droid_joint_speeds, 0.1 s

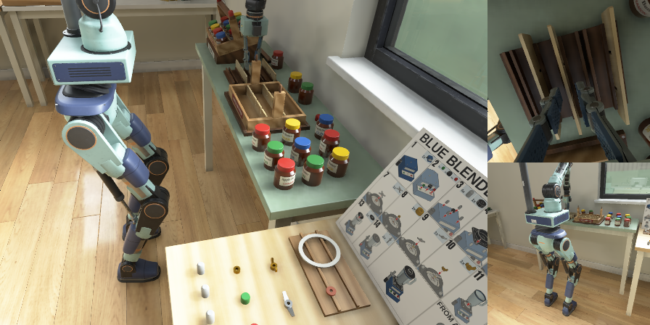R joints -5 49 22 90 -23 46 -57, 544 196 864, -1 1 -100, 100 7 -1, 25. Torso joints 382. Base. Camera 243 -1146 1395, 17 78 -60, 98 -18 4

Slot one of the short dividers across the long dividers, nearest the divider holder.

[-0.03, 0.10, -0.04, -0.01, -0.04, -0.10, 0.03, 0.82, 0.000, 0.000, 0.000, 0.00]
